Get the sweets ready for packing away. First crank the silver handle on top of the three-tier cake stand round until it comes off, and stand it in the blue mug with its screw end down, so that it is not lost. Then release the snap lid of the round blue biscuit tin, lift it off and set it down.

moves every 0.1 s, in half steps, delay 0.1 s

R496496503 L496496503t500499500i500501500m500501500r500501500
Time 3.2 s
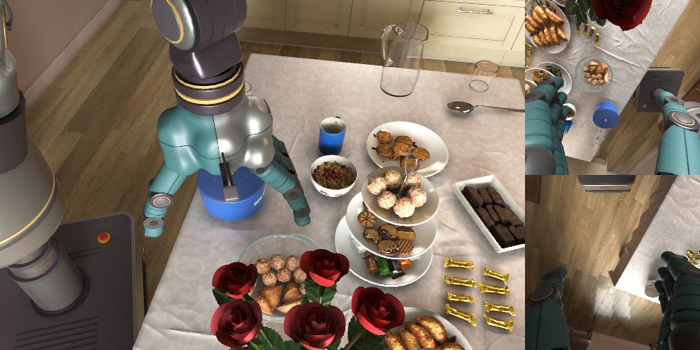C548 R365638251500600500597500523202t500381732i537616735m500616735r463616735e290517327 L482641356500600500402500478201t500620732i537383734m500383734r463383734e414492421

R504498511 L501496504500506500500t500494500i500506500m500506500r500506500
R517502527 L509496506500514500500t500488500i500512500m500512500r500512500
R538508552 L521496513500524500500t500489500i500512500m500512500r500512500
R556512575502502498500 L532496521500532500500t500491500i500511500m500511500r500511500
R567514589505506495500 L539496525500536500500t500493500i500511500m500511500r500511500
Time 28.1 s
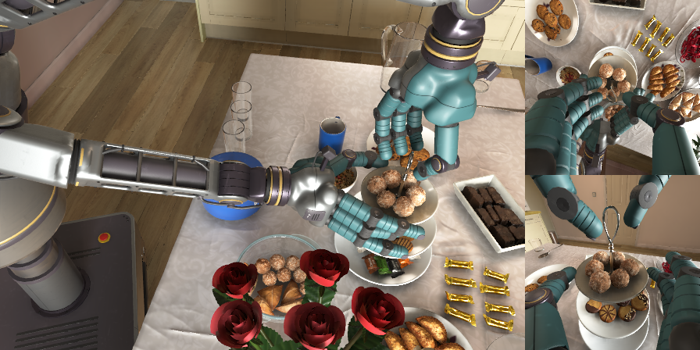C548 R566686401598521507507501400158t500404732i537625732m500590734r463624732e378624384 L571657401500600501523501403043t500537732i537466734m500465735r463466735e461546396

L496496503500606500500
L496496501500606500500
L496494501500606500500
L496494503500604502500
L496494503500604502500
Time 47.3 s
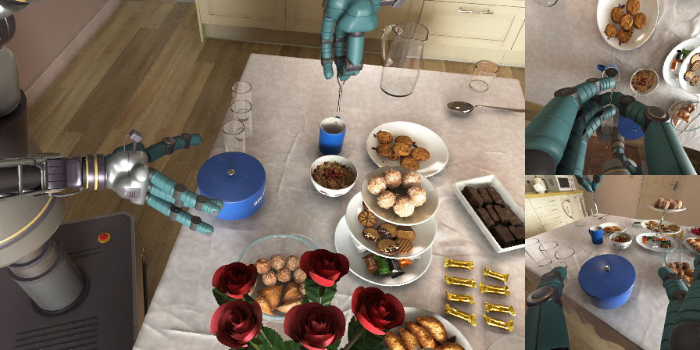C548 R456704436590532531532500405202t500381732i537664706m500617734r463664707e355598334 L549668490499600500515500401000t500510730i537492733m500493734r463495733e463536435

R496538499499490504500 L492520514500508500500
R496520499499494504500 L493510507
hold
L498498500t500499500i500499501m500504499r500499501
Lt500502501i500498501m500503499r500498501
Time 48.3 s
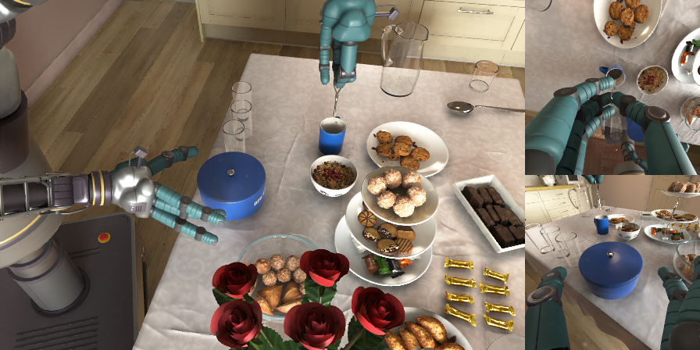C548 R456714436587534536539500408202t500381732i537664706m500617734r463664707e354602333 L548675493499600500507500400000t500511731i537491734m500494734r463494733e464539437

hold
hold
L496498501
R498502502 L496508501
R501512504 L496524501
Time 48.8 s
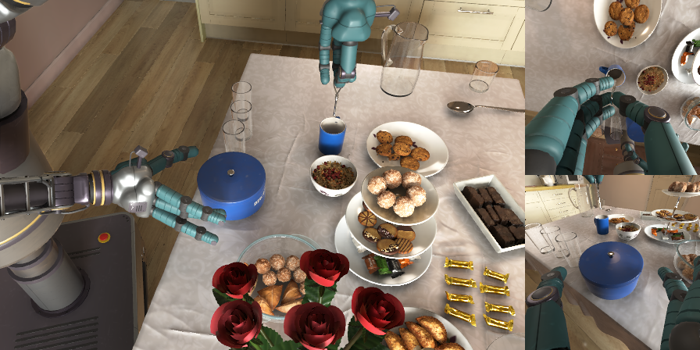C548 R456714437587534536539500408202t500381732i537664706m500617734r463664707e354603333 L548675493499600500507500400000t500511731i537491734m500494734r463494733e464539437

R503524508 L496544501500502500500
R506530511 L496560501
R512532512 L497566505502500498500
R519526513 L496566509t500498499i500501500r500501500
R525516516 L496560511t500497499m500503499e525550504
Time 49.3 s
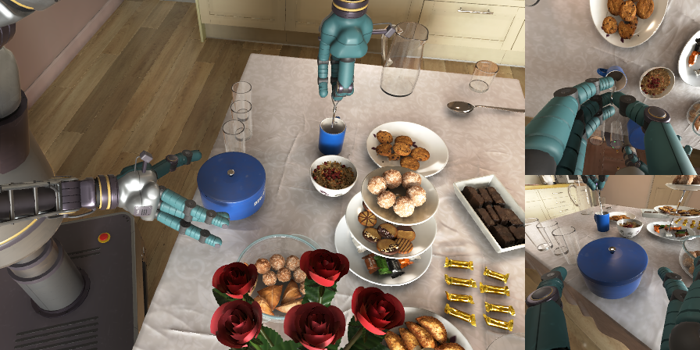C548 R458721438587534537539500408202t500381732i537664706m500617734r463664707e356609335 L547688493499600500506500400000t500511731i537491734m500494734r463494733e468545437

R530508517 L496556509
R527504515e521502529 L497546509t500496499i500502500m500504499r500501500
R523500512 L497536505t500496498i500502499r500502499
R514496508 L497522505t500496498m500505498
R507496507 L496512503t500495498i500502500m500506498r500502500
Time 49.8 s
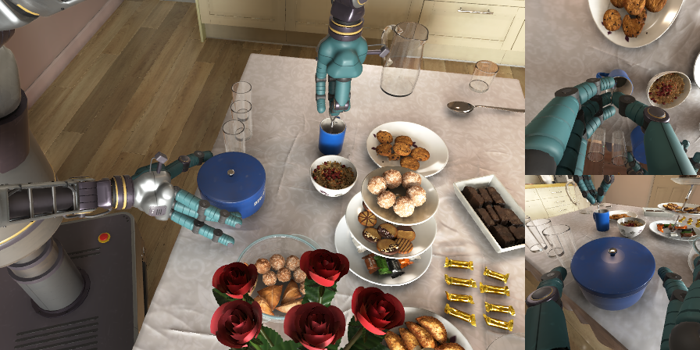C548 R465724442587534537539501408202t500381732i537664706m500617734r463664707e359612341 L547703495499600500506500400000t500510731i537493734m500494735r463495733e472554438

L496504503i500501500
Lt500498499i500499500m500504498r500500501
L498496500t500501501i500498501m500503499r500498501
hold
Lr500499500
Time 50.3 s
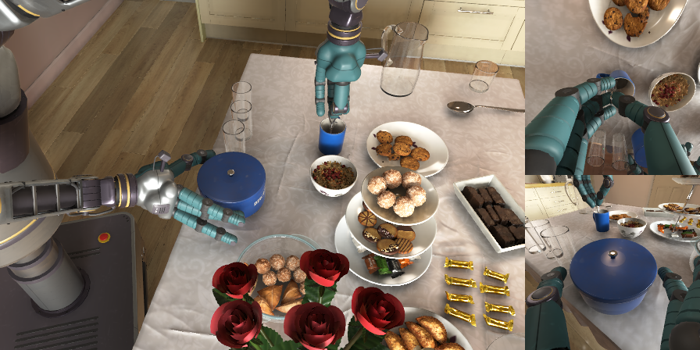C548 R466724443587534537539501408202t500381732i537664706m500617734r463664707e360612342 L547705496500600501507501400000t500509730i537493733m500494735r463496734e472555439

Lt500498500
Lt500498499i500501500m500503499r500501500
R498498498
Lt500498499
hold
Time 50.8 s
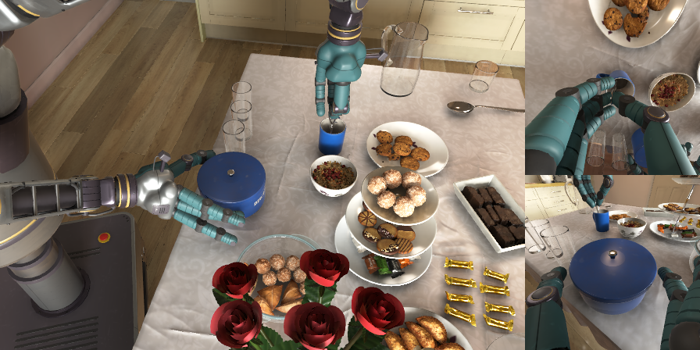C548 R466724442587534536539500408202t500381732i537664706m500617734r463664707e360612342 L547705495500600501507501400000t500510731i537493734m500494735r463496734e472555438

R498496502
hold
L496496503t500499500m500502499
L497496505t500501500m500501500
L497496509i500499500m500499500r500499500
L496496513t500502500i500498500m500498500r500498500
L497496515t500502500i500497500m500497500r500497500
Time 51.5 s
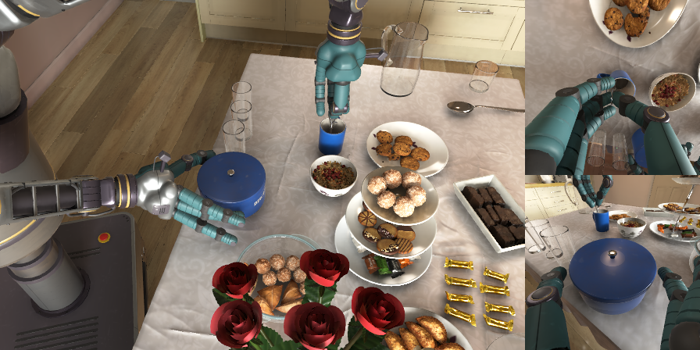C548 R466724442587534536539500408202t500381732i537664706m500617734r463664707e360612342 L547705496500600501507501400000t500511731i537493734m500494735r463496734e472556439

L497496517t500503500i500496500m500496500r500496500
L497492515t500508500i500491501m500492499r500489501
L496490511t500513500i500486501m500490499r500484501
L497482507t500517500i500483500m500484499r500481500
L496474503t500519500i500482500m500482500r500481500
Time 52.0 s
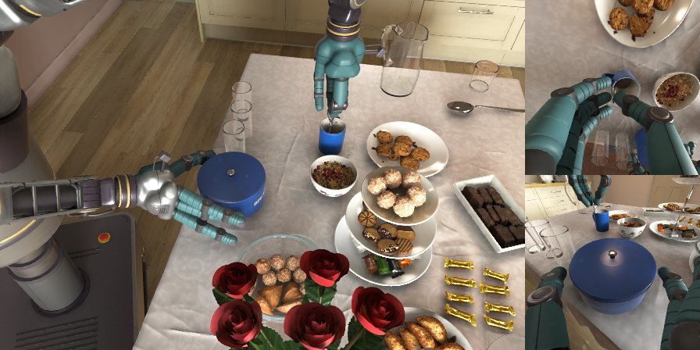C548 R466724442587534536539500408202t500381732i537664706m500617734r463664707e360612342 L547704499500600501507501400008t500520732i537483735m500483735r463485735e472556441

L498464502t500519500i500482500m500481500r500481500
L498458500t500515500i500485500m500484500r500485500
L498454502i500491500
L496452503t500504500
L496458503m500499500r500498500
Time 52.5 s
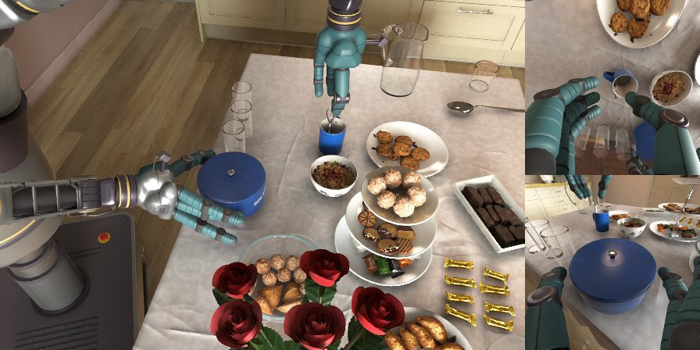C548 R466724442587534537539500408202t500381732i537664706m500617734r463664707e360612342 L547696500500600501507501400057t500544732i537458735m500458735r463459734e470551440

L498468500
L498482498
hold
hold
hold
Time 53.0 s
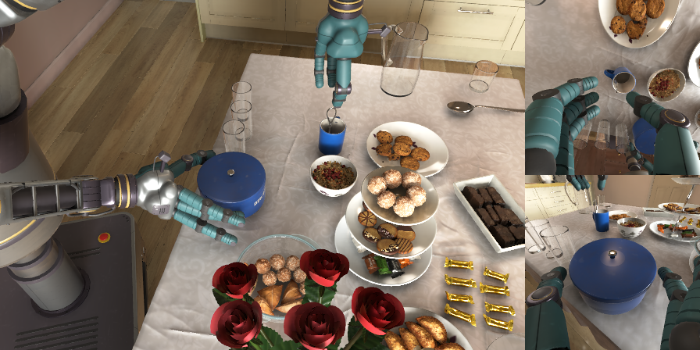C548 R466724442587534536539501408202t500381732i537664706m500617734r463664707e360612342 L547690500500600501507501400060t500545732i537457735m500457735r463457734e469547440

hold
hold
hold
Lt500505501i500492502m500495501r500492502
Lt500519505i500468505m500476505r500467505
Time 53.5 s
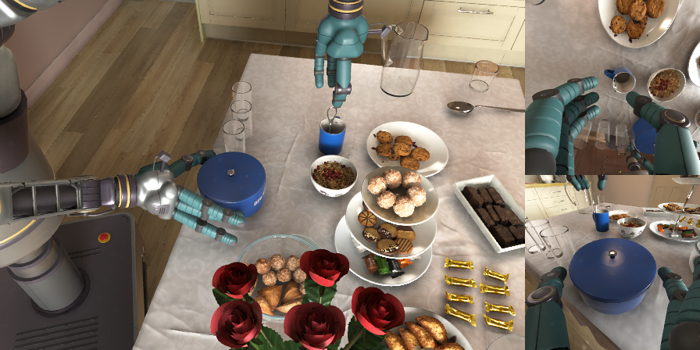C548 R466724442587534536539500408202t500381732i537664706m500617734r463664707e360612342 L547690500500600501507501400060t500545732i537457735m500457735r463457734e469547440

Lt500548506i500423497m500458504r500423497
Lt500562500i500407481m500441499r500407481
Lt500549496i500429475m500456496r500429475
Lt500528495i500465481m500470495r500464481
Lt500515496i500481486r500482487
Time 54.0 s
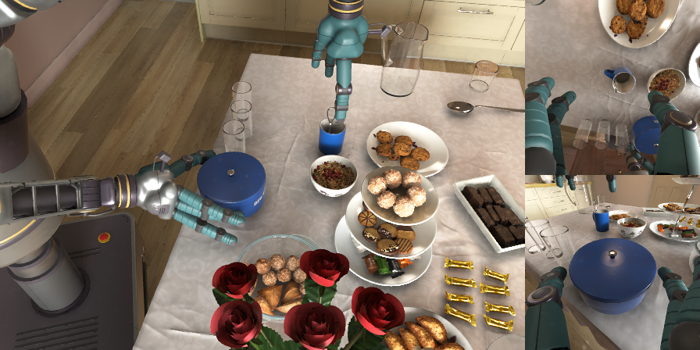C548 R466724442587534536539500408202t500381732i537664706m500617734r463664707e360612342 L547690500500600501507501400167t500598738i537368728m500402739r463368728e469547440

Lt500509497i500487490r500487490
Lt500507497i500491493r500490492
Lt500500499i500495496m500501500
L489496496498504500500t500491500m500507500
L477496488498508500500t500488500m500512500
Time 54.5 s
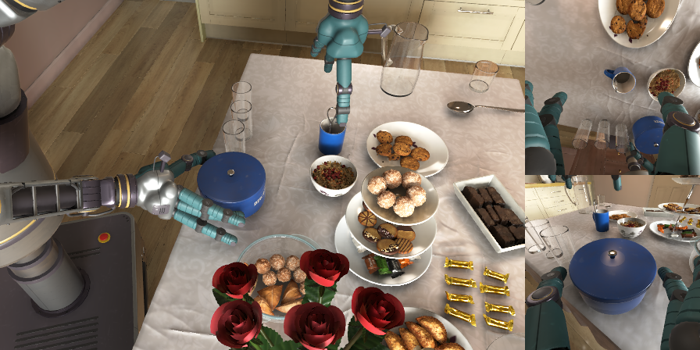C548 R466724442587534536539500408202t500381732i537664706m500617734r463664707e360612342 L547690500500600501507501400201t500619732i537337708m500383735r463336707e469547440

R498496500 L461496475500514500500t500490499m500510499
L446496461500518500500t500492499m500510499
L437494455500520500500t500494500m500511500
R498498500 L435494455500518502500t500494500m500512500
L435496455500518502500t500493500m500512500
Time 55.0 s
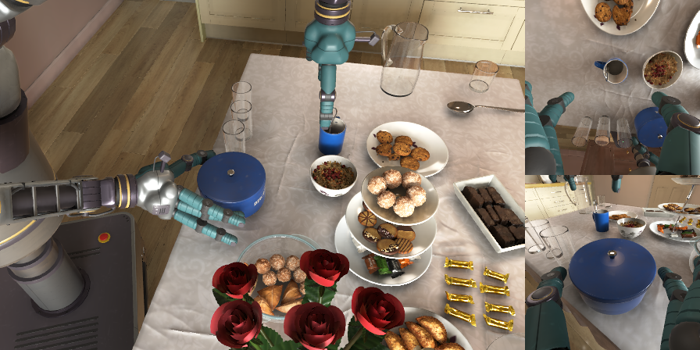C548 R466724442587534537539501408202t500381732i537664706m500617734r463664707e360612341 L538690493500600500495500400176t500604732i537336707m500400735r463336707e463537436

L437498455500520502500t500493500m500511500
L437496455498520502500t500492500m500512500
L435494455499518504500t500492500m500512500
L435496455499518504500t500492500m500512500
Rt500501500m500498500 L436496453499520504500t500491500m500512500
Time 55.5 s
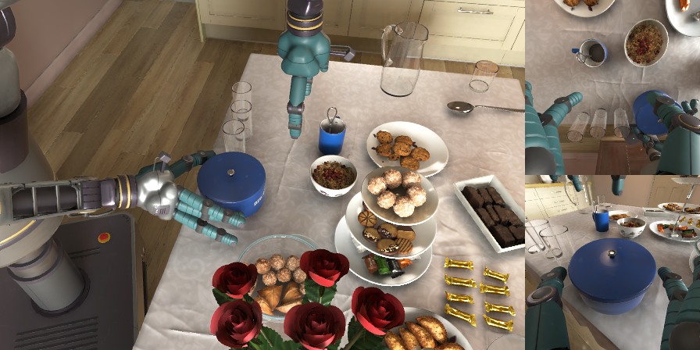C548 R467724442587534537539501408202t500381732i537664706m500617734r463664707e360612342 L520690480501600501476501403143t500592732i537336707m500421735r463336707e454524432

Rt500505500m500494500 L437496455499520504500t500491500m500512500
R498496502 L437496457498518502500t500490500m500512500
Rt500504500m500495500 L435498457498518502500t500490499m500512500
Rt500503500m500495500 L435498455499518504500t500490500m500512500
Rt500503500m500495500 L436496453499520504500t500490500m500512499
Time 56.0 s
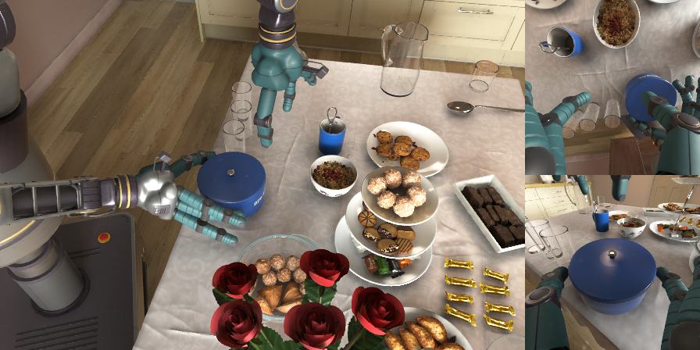C548 R467724442587534537539501408196t500386732i537664706m500610734r463664707e360612342 L504690468501600501459501409111t500579732i537336707m500440735r463336707e445513431

Rt500503500m500495500 L437496455498520502500t500490500m500512492
Rt500503500m500495500 L435500455498520502500t500489500m500512485
Rt500503500m500495500 L435506457498518502500t500488500m500511479
Rt500503500m500495500 L439516456499518504500t500488500m500511485
Rt500504499m500495500 L442528460499520504500t500488500m500510492
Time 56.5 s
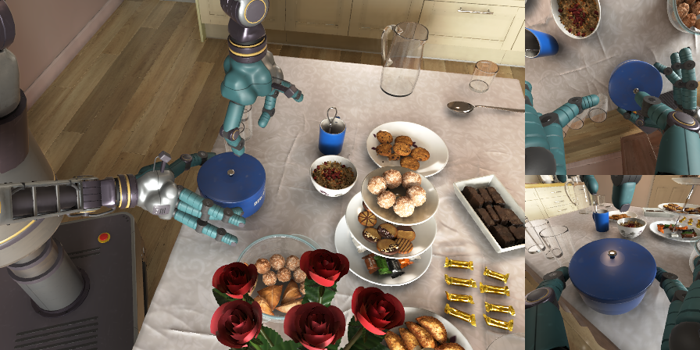C548 R467724442587534537539501408182t500391733i537664706m500601735r463664707e360612342 L488690456501600501443501418074t500564732i537336707m500461718r463336707e437506431

Rt500504499m500501500 L448540463498520502500t500488493m500503498
Rt500504499m500501500 L456550469498518502500t500487486m500504499
Rt500501500m500498500 L465550478498518502500t500489482
Rt500510503i500495505m500480503r500495504 L475544484498520500500t500489482m500502500
Rt500521504i500491507m500464503r500491508 L484532491498518500500t500490489
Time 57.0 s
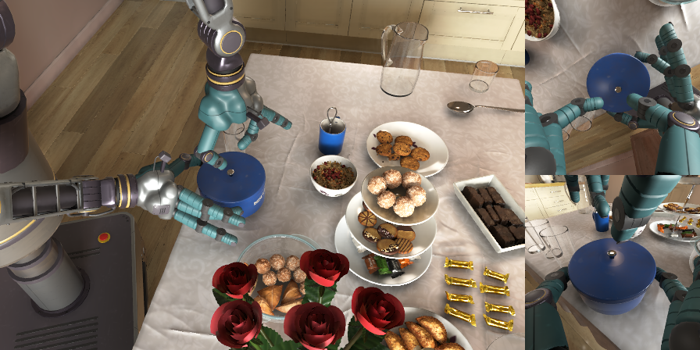C548 R467724442587534536539500408175t500396732i537664706m500599735r463664707e360612342 L476702447500600501429500430044t500543719i537336707m500470711r463336707e441510430

Rt500529504i500490508m500455501r500490508 L489520496498512500500t500493495
Ri500490508m500457501r500490508 L496508499498506500500t500501505i500501501m500504499r500501501
Rt500530503i500490507m500456500r500490508 L496502501t500508507i500499500m500501500r500500499
Ri500489507r500489507 Lt500501499m500499500r500500499
R498496500i500489507r500489507 Lt500498496r500499499
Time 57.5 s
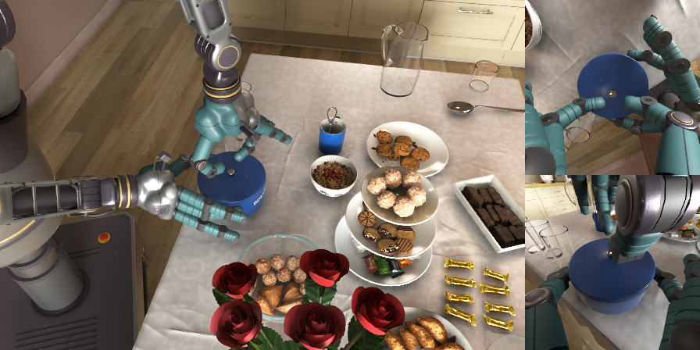C548 R467724442587534537539501408169t500397733i537650718m500595735r463650718e360612342 L474708445499600500422500437036t500537712i537336707m500473710r463337707e445513433

Ri500489506r500492505
Ri500489506r500490506 Lt500495499
Ri500489506 L498502502t500493497i500501500m500508496r500505505
Ri500491505 L498508502t500499500i500499499m500501500r500502502
Ri500492504r500497501 L496520503t500499500i500494495m500498501r500499500
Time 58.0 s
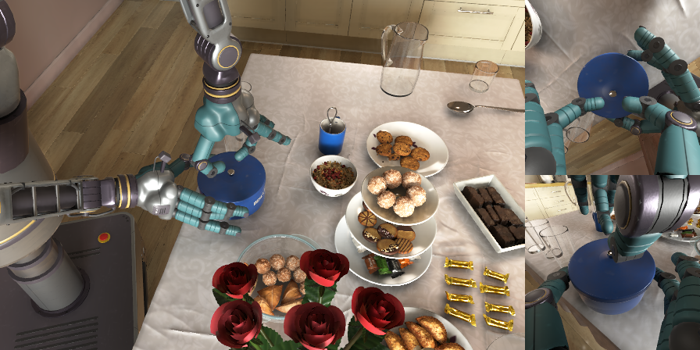C548 R466724442587534537539501408169t500398732i537632728m500595735r463634729e360612342 L474708445499600500422500437031t500532708i537340710m500473710r463336707e445513433

L498528502i500494494
Rr500497501 L496532503i500496496
Rr500496502 L498526502
L498516500
Rr500496501 L498508500
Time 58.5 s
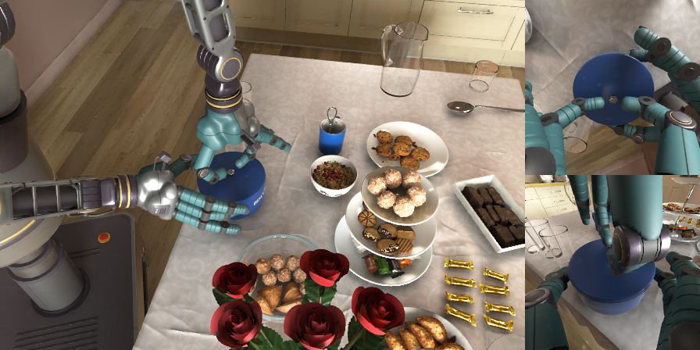C548 R467724442587534536539500408169t500397732i537625732m500595735r463629731e360612342 L474716445499600500422499437032t500532708i537337707m500471710r463337708e451520435

L498502502
hold
hold
L496500499t500498500m500501500
L496502499t500495500m500505500
